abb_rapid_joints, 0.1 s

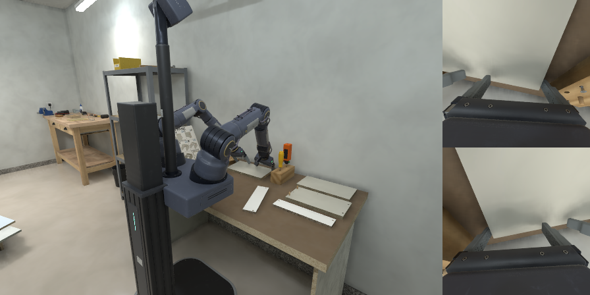R joints -9 79 -6 62 -15 9 13, 702 -36 38, 50 24 -83, -14 97 20, 110. L joints 8 73 5 67 -33 9 15, 699 150 39, 51 -22 -83, 10 98 -19, 110. Torso joints 584. Base. Camera -558 -798 597, 71 65 -27, 68 -74 -1
T_ROB_R: MoveAbsJ [-8.9,79.2,-5.8,62.0,-14.6,9.5,12.8], vmax, fine, tool0;
T_ROB_R: g_MoveTo 110.0;
T_ROB_L: MoveAbsJ [8.0,73.0,5.0,67.4,-33.3,9.5,15.3], vmax, fine, tool0;
T_ROB_L: g_MoveTo 110.0;
Set_torso [584.1];
Set_base [0.0,0.0,0.0];

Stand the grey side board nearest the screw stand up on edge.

T_ROB_R: MoveAbsJ [-10.0,73.7,-4.4,67.6,-14.3,9.4,12.5], vmax, fine, tool0;
T_ROB_L: MoveAbsJ [7.3,67.7,6.4,72.9,-32.7,9.9,15.4], vmax, fine, tool0;
T_ROB_L: g_MoveTo 109.6;
Set_base [0.0,-0.1,0.0];
